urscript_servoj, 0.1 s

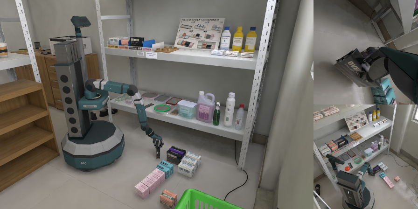R joints 4 90 80 -28 -12, 610 -28 116, 1 -13 -99, 99 10 0, 19, tips 15 31 124, 21 64 125, 4 66 125. Torso joints 220. Base. Camera 683 -1653 1253, -4 92 -40, 100 4 -1
servoj([0.0648, 1.5659, 1.4042, -0.4836, -0.2132])
rq_move(204)
set_thumb([0.015, 0.031, 0.124])
set_index([0.021, 0.064, 0.125])
set_middle([0.004, 0.066, 0.125])
set_torso([0.220])
set_base([0.000, 0.000, 0.0000])

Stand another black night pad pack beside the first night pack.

servoj([0.0642, 1.5721, 1.3977, -0.4836, -0.2127])
rq_move(245)
set_thumb([0.015, 0.036, 0.123])
set_index([0.021, 0.059, 0.124])
set_middle([0.004, 0.064, 0.125])
set_torso([0.246])
set_base([0.000, 0.000, -0.0001])
